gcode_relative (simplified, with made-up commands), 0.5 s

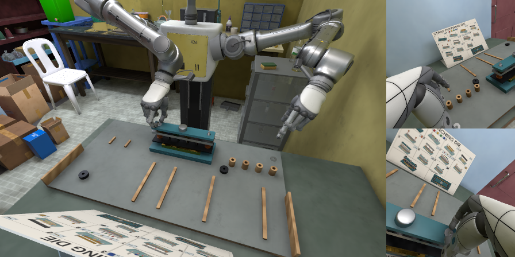R 610 43 113, 5 -1 -100, 96 -26 5, 6, tips 17 35 122, 18 66 124, 7 47 72, -11 45 64. L 549 458 152, 0 -34 -94, -99 16 -6, 71, tips 9 8 134, 18 -110 135, 6 -48 90, -11 -43 71. Base. Camera 1085 298 517, -75 -20 -63, -27 96 2

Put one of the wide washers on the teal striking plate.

T1 G91 G1 X0.0 Y0.0 Z0.0 A0.0 B0.0 C0.0 S2.7
T1 M100 (thumb) -0.5 -3.4 1.3
T1 M100 (index) -0.4 2.1 1.4
T2 G91 G1 X0.6 Y0.4 Z-2.2 A0.7 B0.0 C0.0 S65.4
T2 M100 (thumb) 0.6 -7.1 0.8
T2 M100 (index) -0.6 9.1 0.9
T2 M100 (middle) -0.1 0.8 -3.0
